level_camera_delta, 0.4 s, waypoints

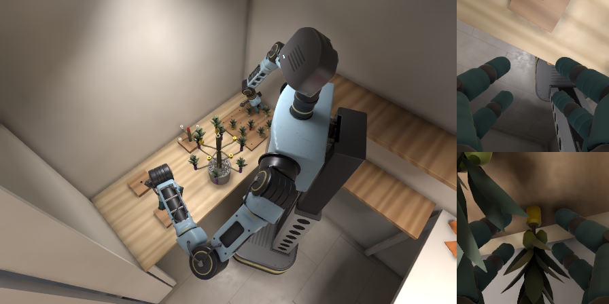R 201 1161 1118, 39 90 17, -40 0 92, 37, tips 19 -26 131, 19 27 131, -19 27 131, -19 -27 131. L -216 956 396, 0 100 0, 31 0 95, 39, tips 19 28 131, 19 -28 131, -19 -28 131, -19 28 131. Base. Camera 1201, 1 83 56, 100 -1 0

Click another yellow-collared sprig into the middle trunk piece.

R501501500500500501485t500508500i500492500m500492500r500508500 L500500500500500500501t500500500i500500501m500500501r500500500 B500500500
